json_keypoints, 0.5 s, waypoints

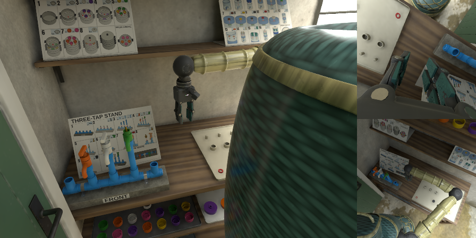R 634 -8 291, 0 1 -100, -1 100 1, 40. Base. Camera -90 328 722, 81 -34 -48, -41 -91 -4
{"arm": {"points": [633.9, -9.1, 410.7, 634.1, -38.4, 290.6, 633.6, 21.7, 290.9]}, "base": [0.0, 0.0, 0.000]}

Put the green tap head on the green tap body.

{"arm": {"points": [637.2, -135.9, 372.5, 639.7, -165.8, 252.5, 633.3, -106.1, 252.5]}}
